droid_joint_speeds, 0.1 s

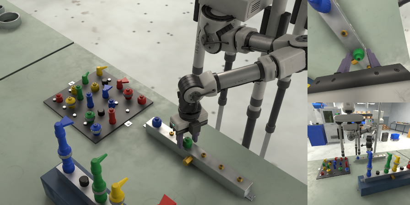R joints -88 108 90 125 75 81 -106, 595 166 52, -1 1 -100, -94 33 1, 46. Torso joints 593. Base. Camera 1262 645 966, -54 -51 -67, -69 73 0

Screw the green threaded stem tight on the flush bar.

[0.00, -0.19, -0.08, -0.08, 0.02, 0.18, -2.01, 0.58, -0.006, 0.000, 0.000, 0.00]
